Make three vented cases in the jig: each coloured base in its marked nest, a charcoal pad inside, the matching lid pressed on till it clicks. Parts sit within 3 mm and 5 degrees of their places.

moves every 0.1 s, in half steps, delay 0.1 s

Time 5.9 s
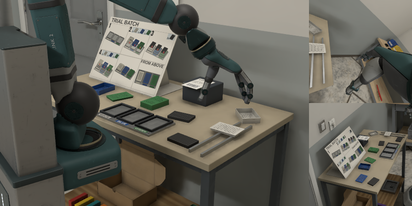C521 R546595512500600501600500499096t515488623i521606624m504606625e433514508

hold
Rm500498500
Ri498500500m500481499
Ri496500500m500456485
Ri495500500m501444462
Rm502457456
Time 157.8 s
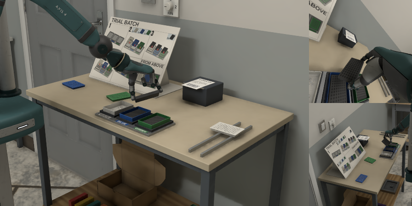C521 R492621596520598508594478526058t515498625i515596627m506545563e391518561

R447500532480472499500
R450500532479472504500
R454500530479474507500
R458500528479474507500
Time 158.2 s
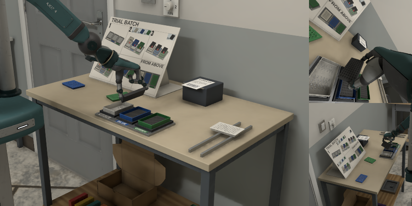C521 R480621602521598497586483549058t515498625i515596627m506545563e384516561

R460500527479472507500
R463500524481472505500
R469500519485476503500
R476500514489482501500
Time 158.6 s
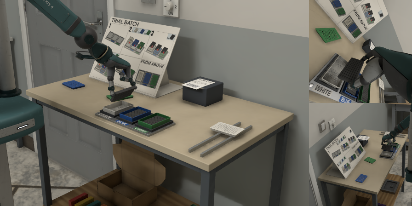C521 R471621607519597485573497569058t515498625i515596627m506545563e380515561

R487500510493490502500
hold
R499500502
R499500502
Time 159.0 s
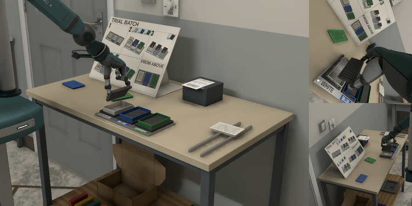C521 R469621608519596482568500573058t515498625i515596627m506545563e380515561

hold
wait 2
R500516500501500498500
R499532502
R499538502
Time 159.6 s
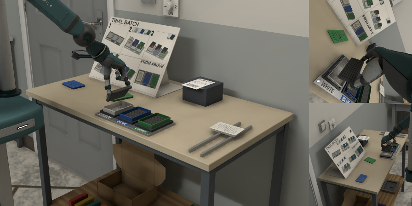C521 R469623608520596482568500573058t515498625i515596627m506545563e382516562

R500534500
R500528500
R498524499
R501520498
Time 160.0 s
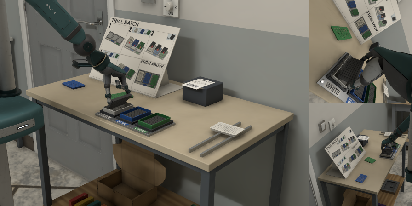C521 R469630608519596482568500573058t515498625i515596627m506545563e385517564

R504516495500500497500
R505514494
R505512494
hold
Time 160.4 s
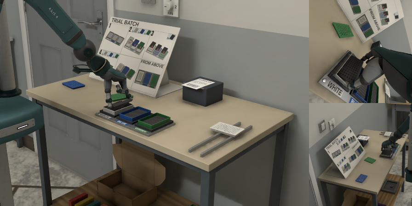C521 R469634608521596482568499573058t515498625i515596627m506545563e388518565

R501502498
hold
hold
Rt499502500i500498500
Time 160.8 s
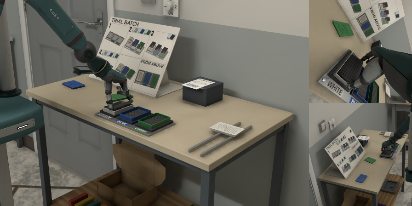C521 R470634607521596482568499573058t515498625i515596627m506545563e389518566

Rt500499500i500501500
Rt500498500i500502499
Rt500497500i500504499
Ri500504499
hold
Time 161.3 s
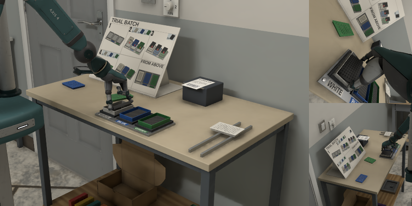C521 R470635607521596482568499573061t515494624i515596627m506545563e389518566

Rt500497499i500503499m500499504
Rt500496499i500503499m500500506
Ri500504499m500500506
Rm500500506
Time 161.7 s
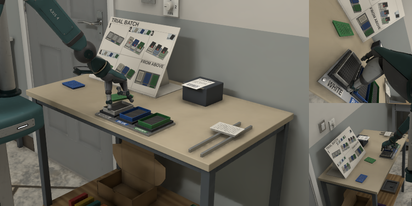C521 R470635607521596482568499573065t515491624i515599626m506544566e389518566

Ri500504499m500499505
Ri500502499m500499504
hold
hold
